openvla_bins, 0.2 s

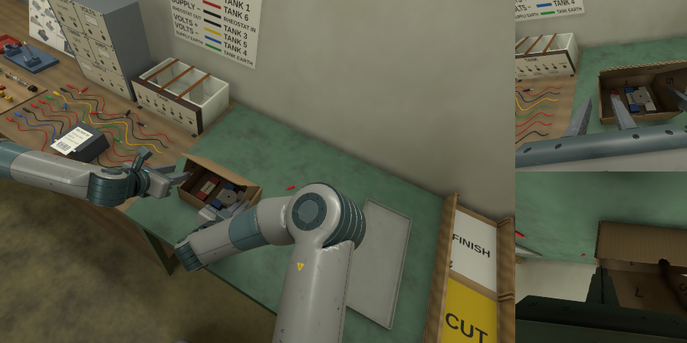R -42 100 834, 41 -33 85, -84 -49 22, 2. L -241 2 814, 30 -12 95, 88 41 -23, 45. Base. Camera 1687, 10 -60 -80

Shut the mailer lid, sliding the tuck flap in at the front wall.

128 128 128 128 128 128 0 121 107 109 121 130 171 116 128 128 128
